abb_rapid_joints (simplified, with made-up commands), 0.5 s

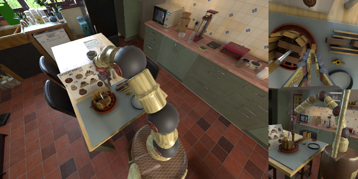R joints -21 23 21 84 -1 53 -5, 621 225 207, 1 -1 -100, 45 -89 1, 9. Torso joints 356. Base. Camera 47 171 911, 53 -19 -82, -33 -94 0
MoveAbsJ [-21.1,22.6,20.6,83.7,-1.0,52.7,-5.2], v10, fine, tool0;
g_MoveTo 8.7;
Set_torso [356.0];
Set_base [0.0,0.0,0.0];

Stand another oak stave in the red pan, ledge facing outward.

MoveAbsJ [-23.2,22.7,21.3,84.3,-0.4,51.6,-11.9], v60, fine, tool0;
g_MoveTo 0.0;
Set_base [0.0,0.1,0.0];
